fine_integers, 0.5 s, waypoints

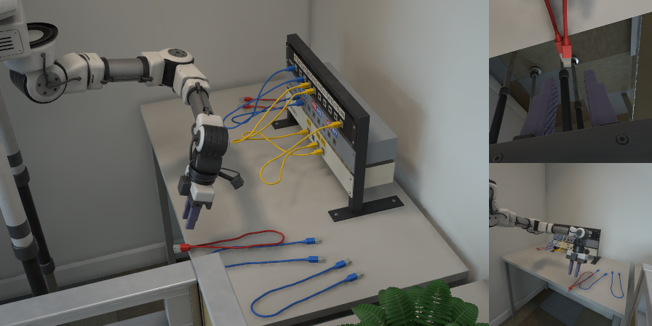R 506 -272 104, -33 1 -94, -7 -100 1, 28. Base. Camera 298 -1448 1111, 23 78 -58, 95 -31 -4
50592,-27249,10406,-30931,1100,5229,2840,0,0,0

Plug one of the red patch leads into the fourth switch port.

50013,-27192,7573,-30058,2770,7364,2840,4,-1,0
